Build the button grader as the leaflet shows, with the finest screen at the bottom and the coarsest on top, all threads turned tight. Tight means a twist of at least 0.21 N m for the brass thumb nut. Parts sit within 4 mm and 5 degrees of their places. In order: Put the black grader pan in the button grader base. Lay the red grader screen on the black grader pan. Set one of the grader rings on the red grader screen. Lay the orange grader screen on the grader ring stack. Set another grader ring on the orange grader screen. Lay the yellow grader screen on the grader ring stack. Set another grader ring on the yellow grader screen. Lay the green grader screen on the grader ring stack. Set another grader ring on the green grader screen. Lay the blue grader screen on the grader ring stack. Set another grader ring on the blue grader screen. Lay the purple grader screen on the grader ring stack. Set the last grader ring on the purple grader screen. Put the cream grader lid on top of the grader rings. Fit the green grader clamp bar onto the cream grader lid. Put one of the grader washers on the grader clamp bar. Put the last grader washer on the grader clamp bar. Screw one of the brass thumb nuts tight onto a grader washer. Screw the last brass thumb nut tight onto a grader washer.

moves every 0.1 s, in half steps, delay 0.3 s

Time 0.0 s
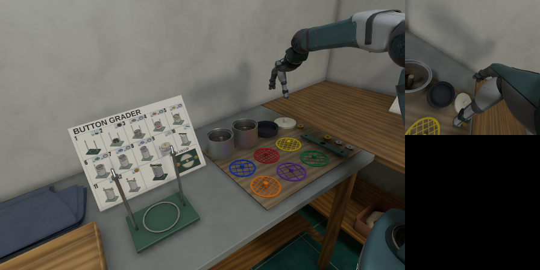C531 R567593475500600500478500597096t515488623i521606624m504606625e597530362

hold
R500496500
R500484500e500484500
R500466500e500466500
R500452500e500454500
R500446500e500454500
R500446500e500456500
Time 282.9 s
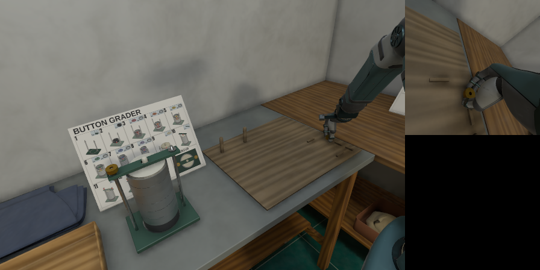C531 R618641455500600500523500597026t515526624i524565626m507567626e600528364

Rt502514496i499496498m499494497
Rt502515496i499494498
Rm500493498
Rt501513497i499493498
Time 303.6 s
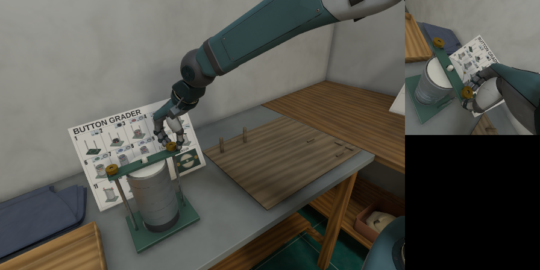C531 R468583380500600500419500559032t516523624i524569625m506570625e559500317

R499500498507488497500
R499500498512478492500t499505500i500495500m500495500
R499498498510482493500t500502500i500498500m500499500
Rt501512497i500495499m500494498
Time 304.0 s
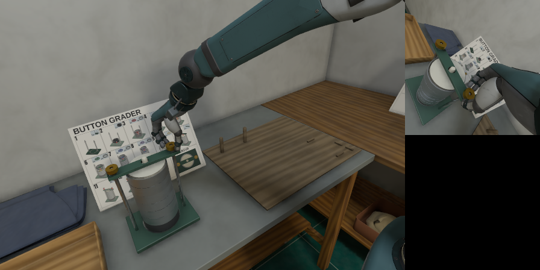C531 R467583379500600500419500559032t516523624i523570625m506570625e559500316

R500500500t500499500i500496500m500496500
hold
Rt500503500i500501500m500499500
Rt501518495i499496498m500495497
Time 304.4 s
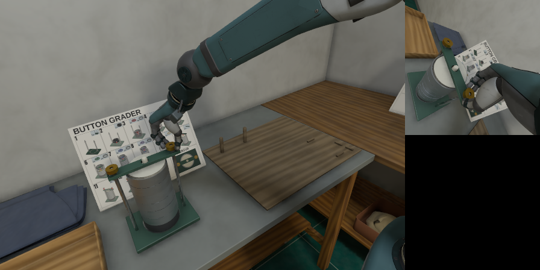C531 R467583379504600506413500550026t515526624i523567625m506567625e559500316

Rt503529490i498490496m500489495
R500500500498502501500t503531488i498487496m499487494
R499498503494512505500i498486496m499486494
R500498504488522508500m499485494
R502500504485526511500t504530488
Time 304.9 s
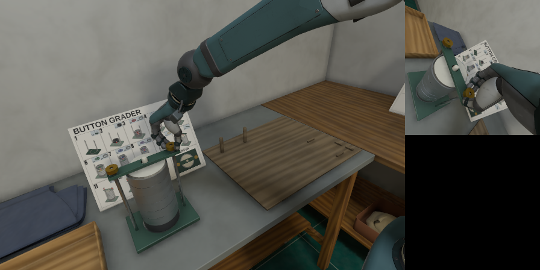C531 R467583379504600506413500550022t515528623i523565624m506565624e559500316

R503500505485528511500t505530488
R504500505484528514500
R504500505484528514500
R504500505487528515500
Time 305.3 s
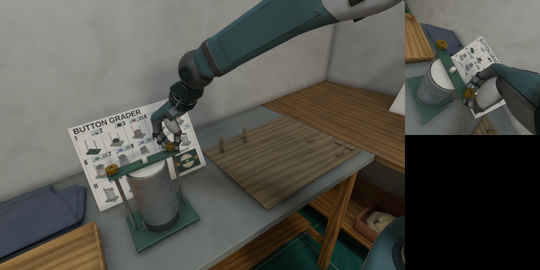C531 R467583379499600499420500560021t513528623i523564624m505565624e559500316

R504500505487528515500
R506500504488528517500t508530488
R506502504488526517500
R503502503492516510500
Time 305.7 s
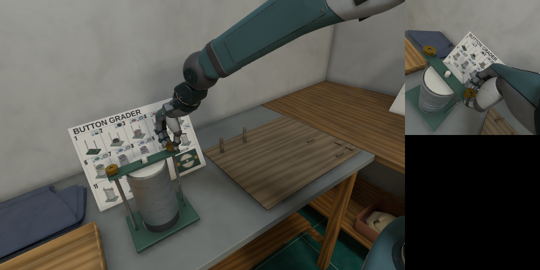C531 R467583379488599490433500575021t512529623i523564625m505565624e561499316

R503500503t507523493i499490497m500489496
Rt503508498i499496499m500496499
Rt500499500i500501500m500501500
Rt500497500i499503500m500503500
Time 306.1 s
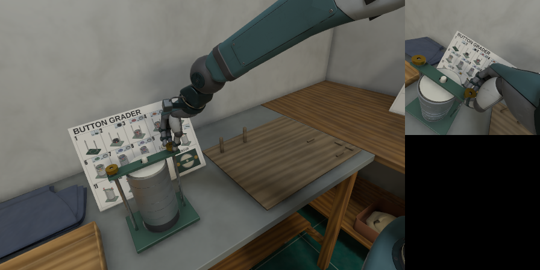C531 R467583379476596485446500584021t512529623i523564625m505565624e562499315

Rt500496500i499504500m500504500
hold
Rm499500500
Rt501498500m500499500
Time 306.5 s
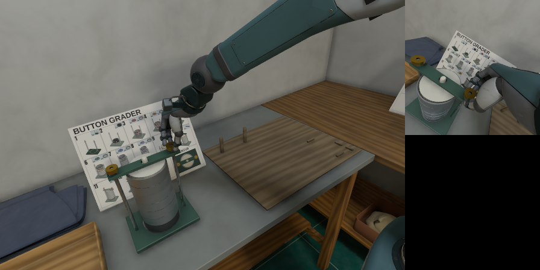C531 R467583379476596485447500585027t511526623i524567625m505568625e562499315

Rt502498501i501501500m501500501
Rt503499501
Ri501501500m501501500
Ri500501500
Rt501500500
Rt501498500i500503500m500503500
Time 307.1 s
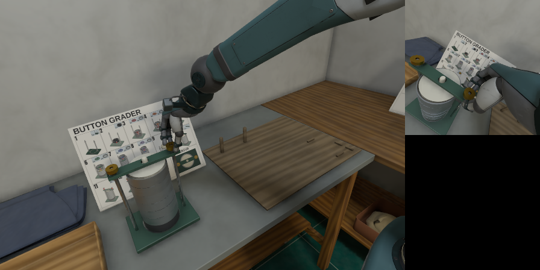C531 R467583379476596485447500585033t513523624i524570625m506570625e562499315

R498500501504490494500
R496500500509480487500
R496500500512474483500
R497500497513474485500
R497498497513474485500
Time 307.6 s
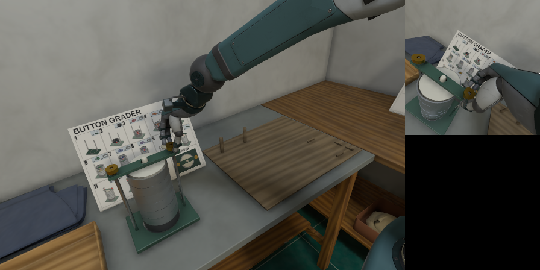C531 R467583379480597486443500582037t515521624i524573625m506573625e562499315

R497500497512476488500
R497500499507484492500
hold
hold
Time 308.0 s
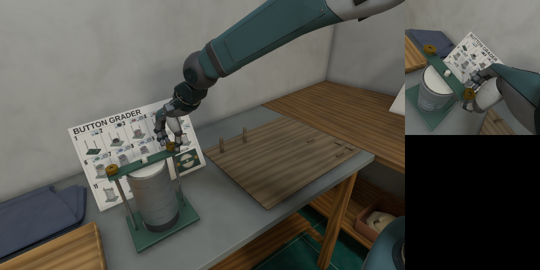C531 R467583379493599493429500570037t515521624i524573625m506573625e560500316

Rt500506500i500494500m500495500
Rt500512500i500488500m500488500
Ri500488500
Rt500503499i499499499m500500499
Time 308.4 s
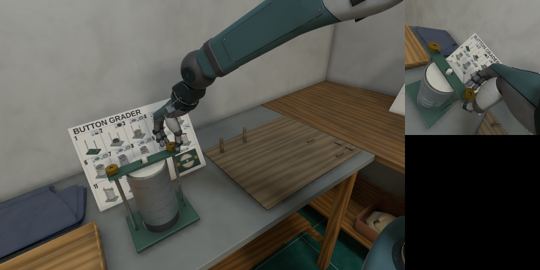C531 R467583379495600495425500567037t515521624i524573625m506573625e560500316

R500500500t501515495i499497498m500497497
Rt503527490i498491496m500491495
R500498500498502501500t503531487i498487495m499487494
R499498503494510507500t503531487i498485495m499485494
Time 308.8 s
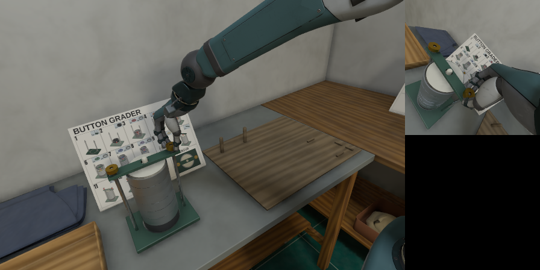C531 R467583379495600495426500567025t515526625i524565625m506567625e560500316

R502498504490520511500t503530488
R502498504487526515500
R503498505487526515500
R504498505488526517500
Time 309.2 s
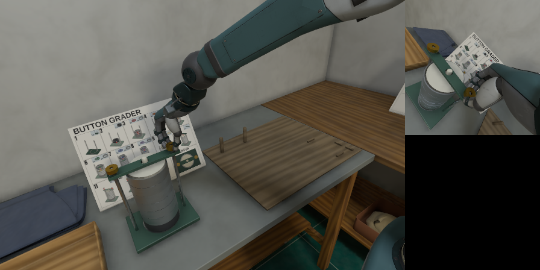C531 R467584379492599492429500570021t514530624i524564624m505566624e560500316

R504500505489526518500t507531487
R506500504489526518500
R506500504489526518500
R506502504489526520500t511530488m500484494
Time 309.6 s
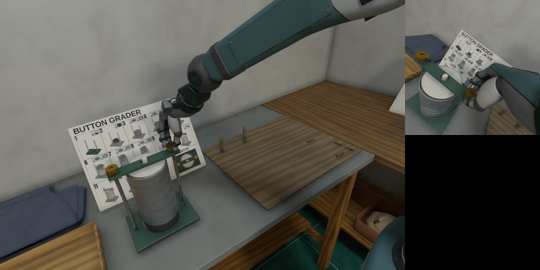C531 R467584379480597486443500582020t511530623i524563625m506566624e561499315

R506502504489524520500
R506502504493516514500
Rt510523492i497489496m499487495
Rt503508498i499496499m500495499
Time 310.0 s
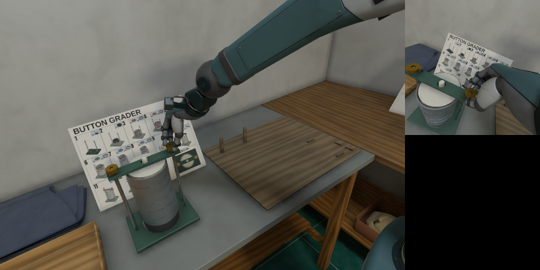C531 R467584379464592484458500591020t509530623i525564625m506567625e564498314

Rt500499500i500501500m500501500
Rt500497500i500503500m500503500
Rt500496500i500505500m500505500
R501500502i500503500
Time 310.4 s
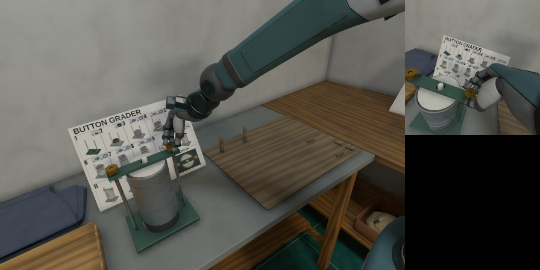C531 R467583379460590484462500593022t509529623i525565625m506568625e564498314

Rm499500500
Rt503497501i499501500m500498500
Rt504497501
Rt505498501i499501500
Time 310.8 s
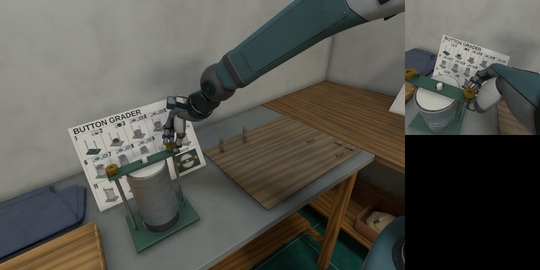C531 R467584379460590484463500593031t509525623i525569625m506572625e564498314

hold
Rm500501500
Rt501500500
R500500500501498497500t501498500i500502500m500503500
R498498501505490491500
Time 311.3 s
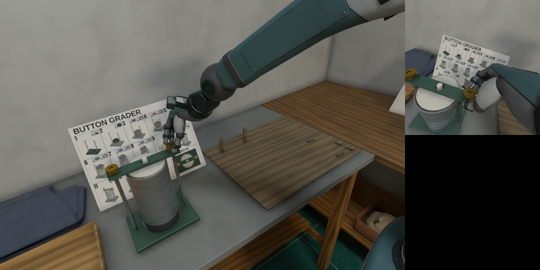C531 R467584379459590484463500593033t514523624i524570625m506570625e564498314

R496498500508482483500i500502500
R496498500511476480500
R496498500511474480500
R497500499511474482500
R496500500511474482500
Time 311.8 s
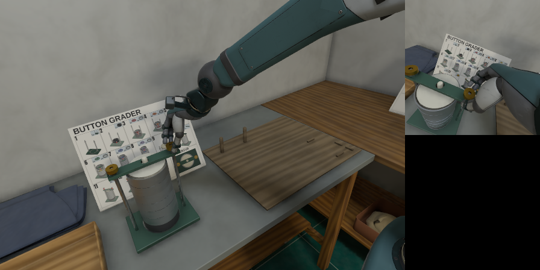C531 R467583379466593484457500590037t515521624i524572625m506573625e564498314

R496498500512474483500
R497498497513474485500
R497500497513474485500
R497500497513472485500
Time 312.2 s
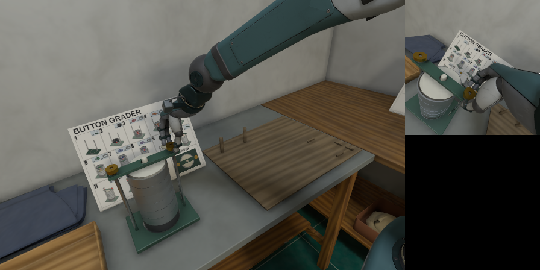C531 R467584379482598487441500580037t515521624i524573625m506573625e561499316

R497500497514472487500
R498498496515472489500
R498498496515472489500
R497500497516472491500
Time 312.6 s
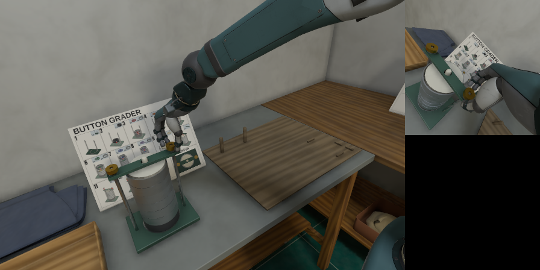C531 R467584379495600494426500568037t515521624i524573625m506573625e560500316

R497500497516472491500
R498500496516474492500
R501500497511484495500
hold
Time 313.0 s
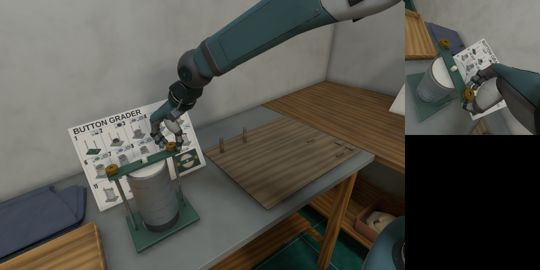C531 R467583379503600505414500551037t515521624i524573625m506573625e559500316

R500500500
Rt500506500i500494500m500495500
Rt500512500i500488500m500489500
Ri500489500m500489500
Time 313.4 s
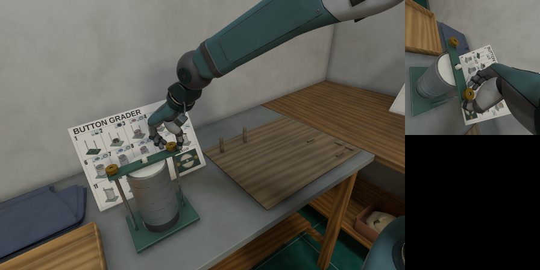C531 R467583379506599514409500540037t515521624i524573625m506573625e559500316

Rt500503499i499500499m500500499
Rt501514495i498497497m500498497
Rt503526490i498491496m499492495
R500498500498502501500t504531488i498487496m499488495
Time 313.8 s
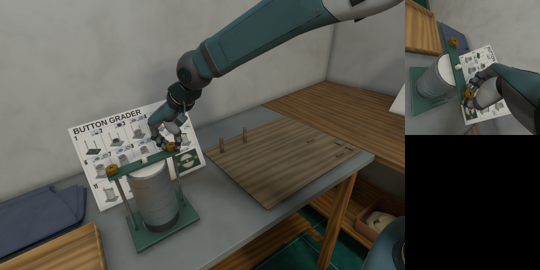C531 R467583379506599514409500541024t515526625i525564626m506565626e559500316

R499498503493512503500
R498498505486522509500t504530488i498485495m500487495
R500498504483528512500
R501498506483530512500i498486496
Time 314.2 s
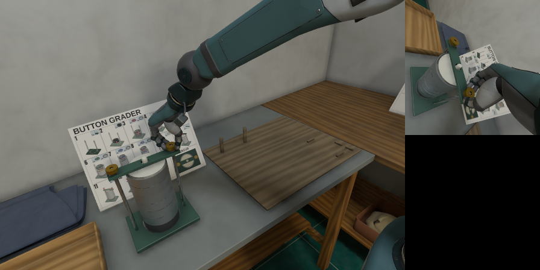C531 R467584379506599512409500542022t515529624i524565624m506566624e559500316

R501498506483530512500
R503498505483530512500
R503498507484530514500t510531487
R505500506484530514500
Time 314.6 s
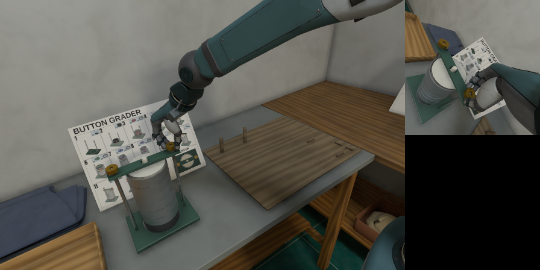C531 R467584379500600500419500558021t511529624i524563624m506566624e559500316

R504500505492520510500t513531487m499486495
Rt511524492i498490496m499489496
R503498505t504508499i499496499m500496499
Rt500498500i500501500m500501500
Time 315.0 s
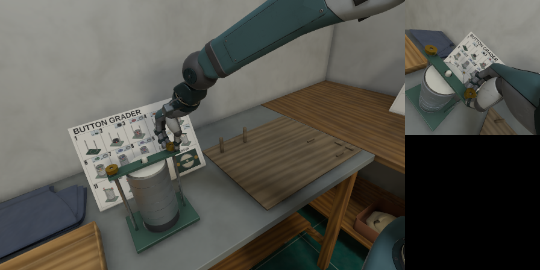C531 R467584378490599490432500573021t508530623i524563625m507567624e560500316

R503500505t500497500i500503500m500503500
Rt501496500i500504500m500504500
R500500500
R500500500t500498500m500499500
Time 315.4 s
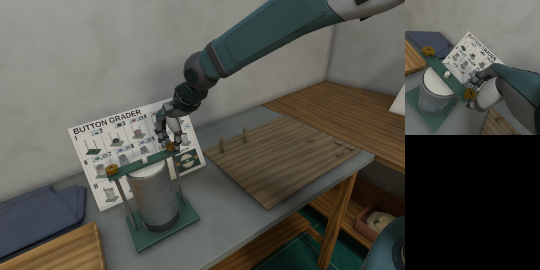C531 R467583379489599491433499574024t508527624i525565625m507568624e561499316

Rt503498500i500502500m500499500
Rt505498501i499502500m500499501
Rt505499501i499502500m500501501
Rt504500501
Rt502500500
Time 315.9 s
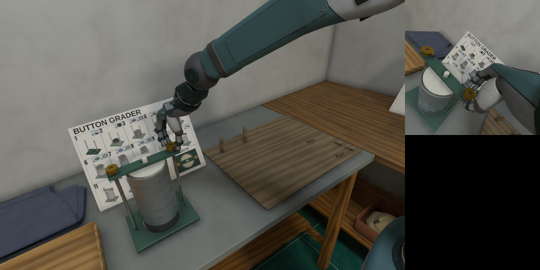C531 R467583379489599490433500574031t510523624i524569625m507570624e561499316

hold
R500500500499498498500t501498500i500503500m500503500
R499500498504490494500
R497500497510480489500m500502500
R497498497514474487500
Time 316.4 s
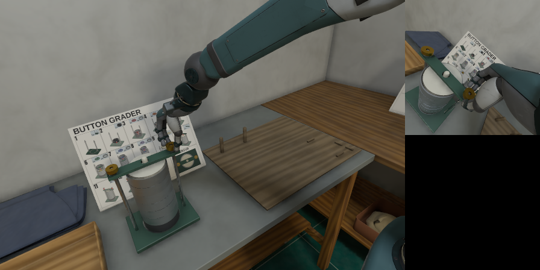C531 R467583379489599490433500574033t514523624i524570625m507570625e561499316

R497498497517472488500
R497500497517472488500
R498500496515474489500
R499500498510484493500
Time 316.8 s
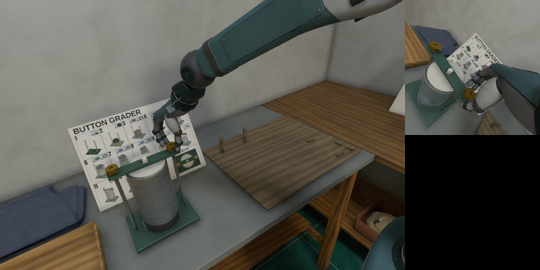C531 R467583379497600497423500564037t515521625i524573625m507573625e560500316

R500498500504494498500
hold
Rt500507500i500495500m500494500
Rt500512500i500489500m500488500
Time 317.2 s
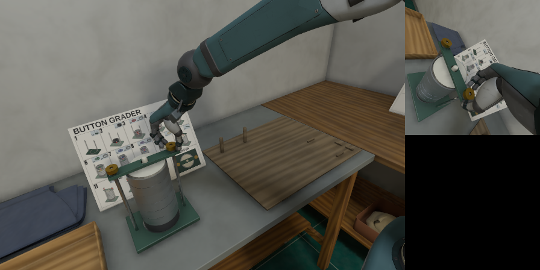C531 R467583379503600505414500551037t515521625i524573625m507573625e559500316

R500500500t500511500i500489500m500488500
Rt500499500i500495500m500495500
Rt501508498m499497498
Rt502522493i499493497m499491495
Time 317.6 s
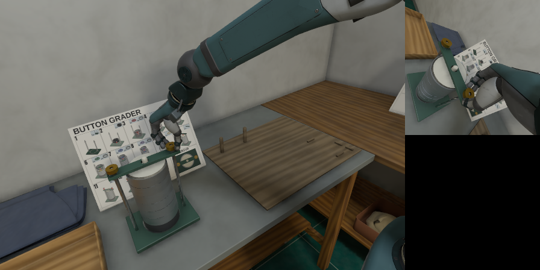C531 R467583379503600505414500551025t515526625i524566625m507566626e559500316

Rt503533487i498488495m499486493
Rt504535486i498486495m499484493
R498500501498502501500i498486495
R499500503494512505500
R502500504487522510500m500484493
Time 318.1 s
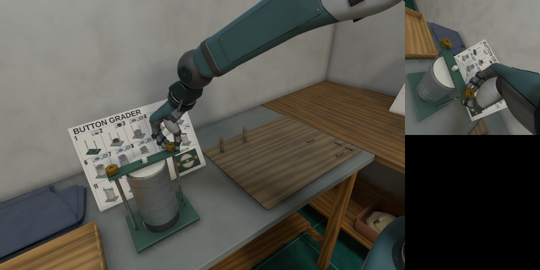C531 R467583379503600505414500551022t515528624i524564625m506565625e559500316

R503500505483528512500
R503500505483530512500
R504500505484530514500
R504500505487528515500t510534486m499483493
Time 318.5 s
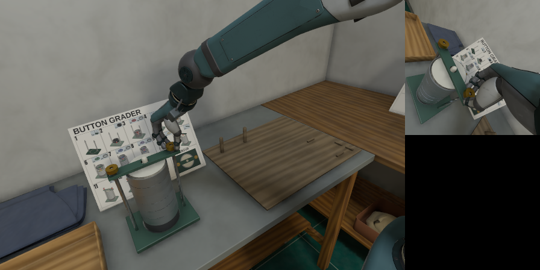C531 R467583379500600501419500558021t513529624i525563625m506565625e559500316

R504500505492518510500
R502500504t509526491i497490497m499486495
R503500505t501509498i499497499m500495498
Rt497499500i500502500m500501500
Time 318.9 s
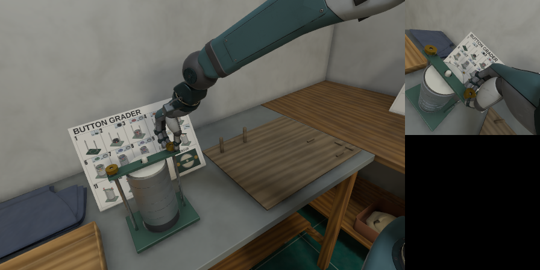C531 R467583379490599491432500573021t509529624i525563625m506566625e560499316

Rt497497500i501503500m500503500
Rt497496499i501505500m500505500
Rt500495499i500507500m500505500
Rt503496500i499505501m500502500
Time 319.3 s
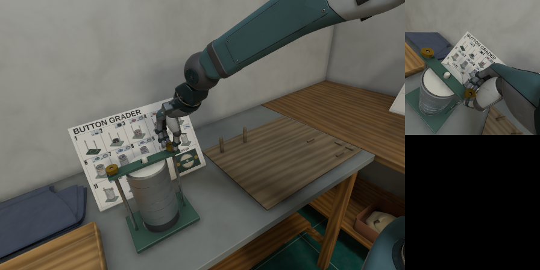C531 R467583379488599490434499575024t512527625i525564625m506567625e561499316

Rt504499500
Rt503501500i499500500m500499500
Rt502501500
R499500498
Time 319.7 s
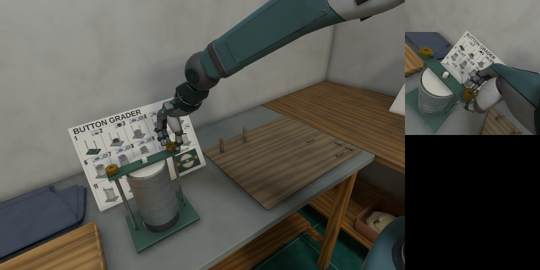C531 R467583379488599490434500576035t511522624i525571625m506572625e561499316

hold
hold
R500478500
R503456501t501494500i500507500m500507500
R513436500501500497500t501482500i500519500m500518500
